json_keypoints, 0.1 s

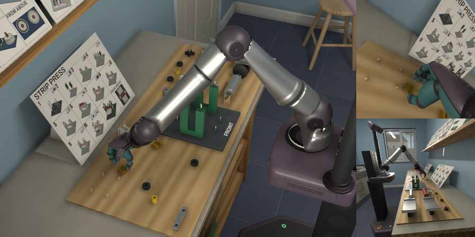R 614 230 52, 0 0 -100, 97 -24 0, 41, tips 15 19 124, 21 74 126, 4 75 125, -12 76 122, -27 78 110. Base. Camera 15 1202 1237, 28 -70 -66, -93 -38 0
{"arm": {"points": [613.2, 230.1, 172.2, 584.2, 236.9, 52.1, 643.1, 222.6, 52.3], "thumb": [15.1, 19.0, 124.2], "index": [20.7, 74.4, 125.5], "middle": [3.9, 74.7, 125.3], "ring": [-12.3, 75.7, 121.7], "little": [-27.4, 77.6, 109.6]}, "base": [0.0, 0.0, 0.000]}

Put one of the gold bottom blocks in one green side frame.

{"arm": {"points": [614.0, 229.0, 164.3, 584.3, 236.6, 44.3, 643.5, 222.2, 44.2], "thumb": [15.2, 18.7, 124.2], "index": [20.7, 74.5, 125.5], "middle": [3.9, 75.2, 125.3], "ring": [-12.4, 75.7, 121.7], "little": [-27.4, 77.5, 109.6]}}
